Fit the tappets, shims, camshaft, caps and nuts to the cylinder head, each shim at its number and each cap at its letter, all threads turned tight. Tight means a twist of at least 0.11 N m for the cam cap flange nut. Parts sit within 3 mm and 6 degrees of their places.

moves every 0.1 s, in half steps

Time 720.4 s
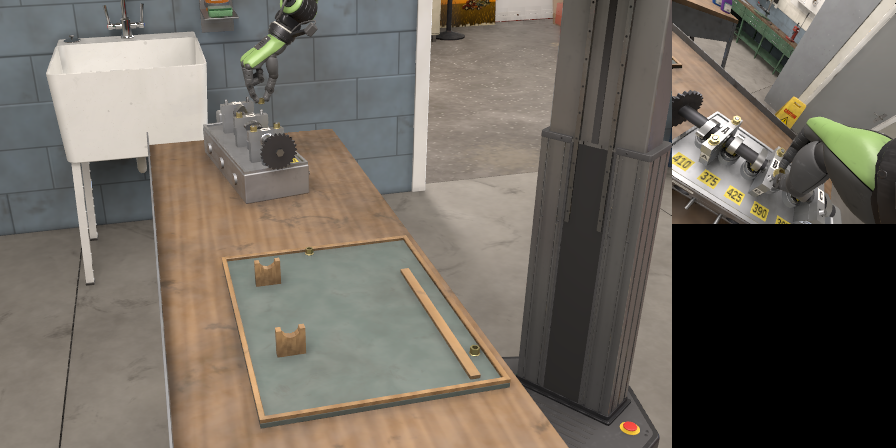C526 R453630694499600502408500462001t515536624i516559625m507545562r489543556e518525720

R500514500e500514500
hold
hold
R501498498
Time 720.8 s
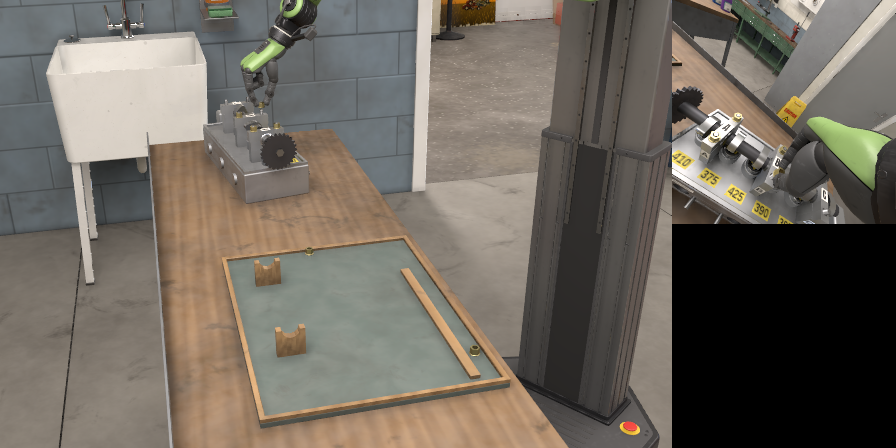C526 R453631694499600502408500462001t516536624i516559625m507545562r489543556e518526720

hold
hold
R501500498502506501500
R500502497502510501500
hold
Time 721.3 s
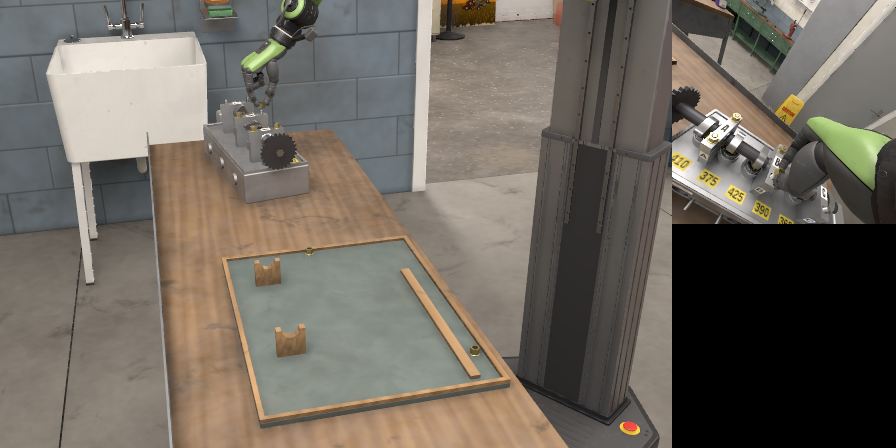C526 R453632694499600503406500465001t516536624i516559625m507545562r489543556e517526719

R500500497500502500500
hold
hold
hold
R500506500e500506500
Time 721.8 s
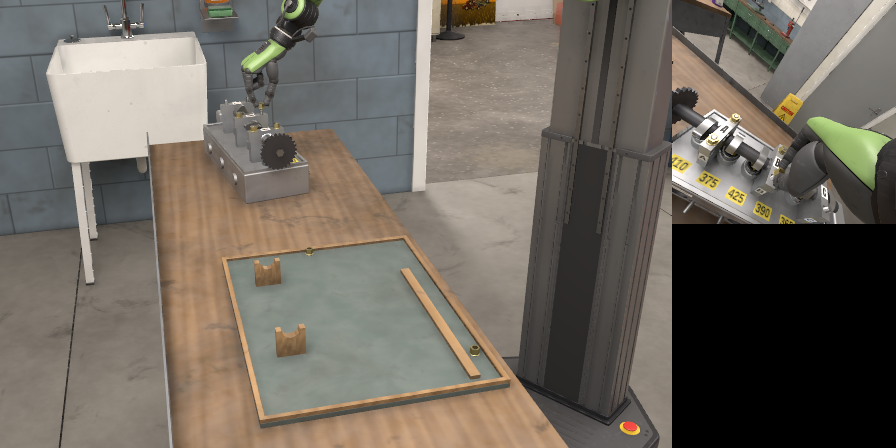C526 R453632694499600503406500466001t516536624i516559625m507545562r489543556e517526719

R500516500e500516500
R500518500e500518500
R500512500
hold
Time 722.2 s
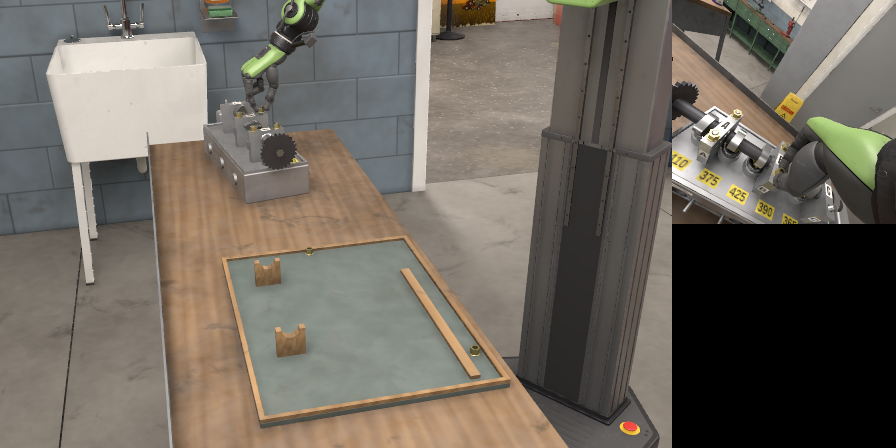C526 R453635694499600503406500466001t516536624i516559625m507545562r489543556e517529719

hold
hold
hold
Rt500503499i500497499m500500501r500500501
Rt500496500i500504500m500500502r500499502
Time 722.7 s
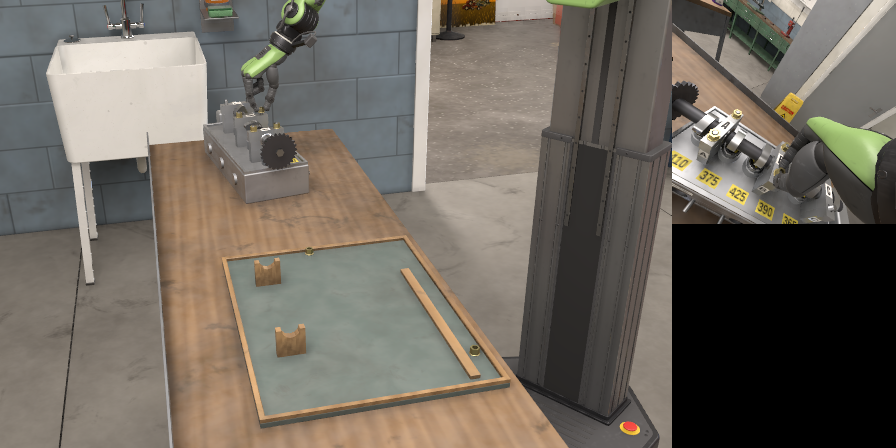C526 R453635694499600503406500466002t515536624i516559625m507545563r489543556e517529719

Rt499495500i501505500m500500503r500499503
Rt495497500i505503500
Rt491501500i509499500m500500503r500500502
Rt489505500i510495500
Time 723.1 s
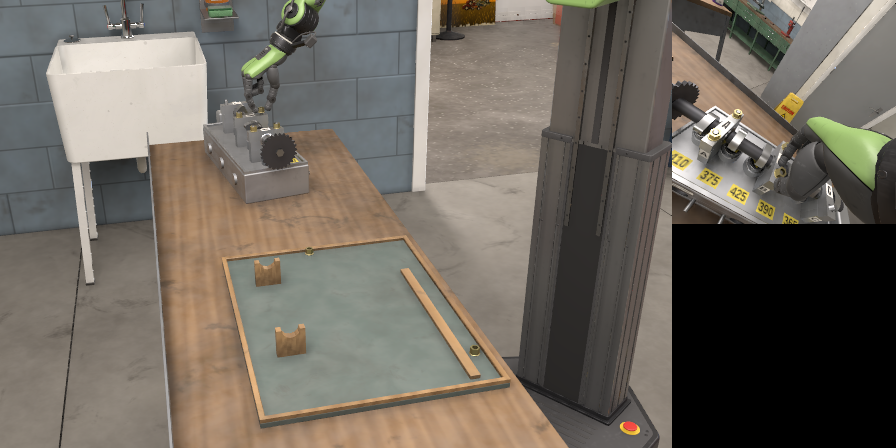C526 R453635694499600503406500466007t511532624i520563625m507545566r489542559e517529719

Rt493506500i507494500r500500502
Rt499507499i502493499m500500501
Rt505508499i497492498
Rt507509499i495491498m500499501
